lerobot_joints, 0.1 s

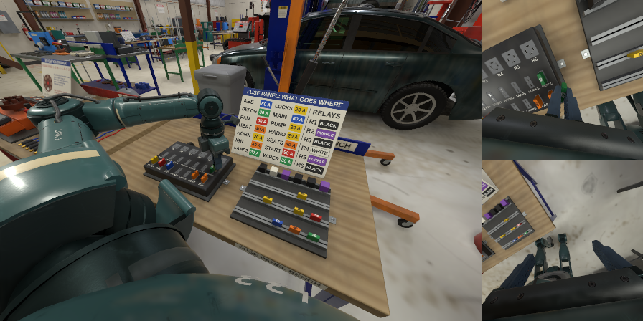R joints 153 34 -120 86 -42 105 -136, 393 -200 440, 0 0 -100, 0 -100 0, 110. L joints 117 89 -117 121 90 -90 14, 341 401 119, 0 0 -100, -29 -96 0, 8. Torso joints 347. Base. Head 43 40. Camera 92 58 485, 56 52 -64, 68 -73 0
{"right_j1.pos": 153.1, "right_j2.pos": 34.5, "right_j3.pos": -119.9, "right_j4.pos": 85.9, "right_j5.pos": -41.8, "right_j6.pos": 105.2, "right_j7.pos": -135.7, "right_grip.pos": 100, "left_j1.pos": 117.3, "left_j2.pos": 89.2, "left_j3.pos": -116.6, "left_j4.pos": 120.5, "left_j5.pos": 90.4, "left_j6.pos": -90.4, "left_j7.pos": 14.3, "left_grip.pos": 7, "t1.pos": 347.4, "forward.pos": 0.0, "left.pos": 0.0, "turn_left.pos": 0.0, "pan.pos": 43.0, "tilt.pos": 40.0}

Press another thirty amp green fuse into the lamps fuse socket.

{"right_j1.pos": 153.1, "right_j2.pos": 34.5, "right_j3.pos": -119.9, "right_j4.pos": 85.9, "right_j5.pos": -41.9, "right_j6.pos": 105.2, "right_j7.pos": -135.7, "right_grip.pos": 100, "left_j1.pos": 117.3, "left_j2.pos": 97.8, "left_j3.pos": -114.0, "left_j4.pos": 119.8, "left_j5.pos": 88.1, "left_j6.pos": -94.9, "left_j7.pos": 15.2, "left_grip.pos": 0, "t1.pos": 347.4, "forward.pos": -0.2, "left.pos": -0.1, "turn_left.pos": 0.0, "pan.pos": 42.9, "tilt.pos": 39.9}
